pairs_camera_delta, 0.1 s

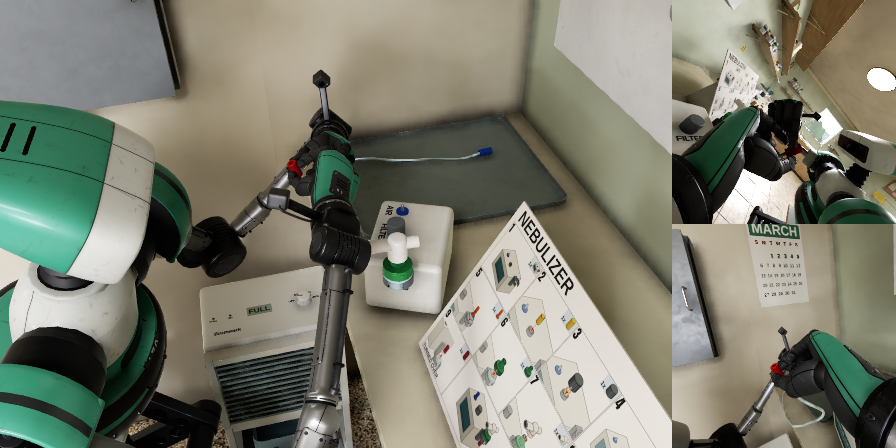R -57 -83 1065, -51 -10 86, 45 -88 17, 1, tips 18 35 124, 16 58 126, 6 45 63, -10 43 56, -22 41 51. L -51 -85 1081, -62 45 -65, -78 -21 60, 13, tips 16 -27 123, 15 -67 125, 6 -44 74, -10 -40 66, -21 -39 60. Base. Camera 867, -7 -77 -64

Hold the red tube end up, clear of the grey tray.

R: position x=+0 y=+0 z=+0 grip=-1 thumb thumb_x=+1 thumb_y=+13 thumb_z=-4 index index_x=+2 index_y=-13 index_z=-4 middle middle_x=+0 middle_y=+0 middle_z=+1 ring ring_x=+0 ring_y=+0 ring_z=+0 little little_x=+0 little_y=+0 little_z=+0 | L: position x=+0 y=+0 z=+0 grip=+1 thumb thumb_x=-1 thumb_y=+1 thumb_z=+1 index index_x=+0 index_y=+0 index_z=+0 middle middle_x=+0 middle_y=+0 middle_z=-1 ring ring_x=+0 ring_y=+0 ring_z=+0 little little_x=+0 little_y=+0 little_z=+0 | base forward=+0 left=+0 turn_left=+0.0
